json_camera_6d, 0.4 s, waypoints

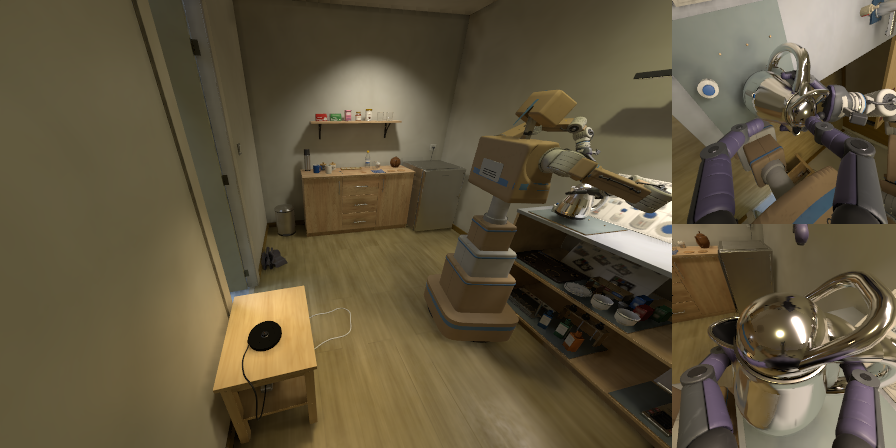R 1441 -177 1320, 18 -2 98, 98 8 -18, 108, tips 0 -61 147, 0 63 148. L 1473 -309 1335, -9 99 -9, -9 -10 -99, 48, tips 0 33 146, 0 -32 147. Base. Camera 615, 0 -90 -44
{"right": {"position": [1.441, -0.177, 1.320], "rotation": [0.077, -0.996, -0.033, 0.981, 0.082, -0.178], "gripper": 0.108, "thumb": [0.000, -0.061, 0.147], "index": [0.000, 0.063, 0.148]}, "left": {"position": [1.473, -0.309, 1.335], "rotation": [0.992, 0.077, -0.100, -0.092, -0.097, -0.991], "gripper": 0.048, "thumb": [0.000, 0.033, 0.146], "index": [0.000, -0.032, 0.147]}, "base": [0.000, 0.000, 0.000]}

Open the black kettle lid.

{"right": {"position": [1.438, -0.182, 1.328], "rotation": [0.062, -0.998, -0.026, 0.987, 0.065, -0.148], "gripper": 0.093, "thumb": [0.000, -0.027, 0.147], "index": [0.000, 0.016, 0.149]}, "left": {"position": [1.468, -0.287, 1.322], "rotation": [0.986, 0.070, -0.153, -0.136, -0.206, -0.969], "gripper": 0.048, "thumb": [0.000, 0.034, 0.145], "index": [0.000, -0.032, 0.147]}, "base": [0.000, 0.000, 0.000]}
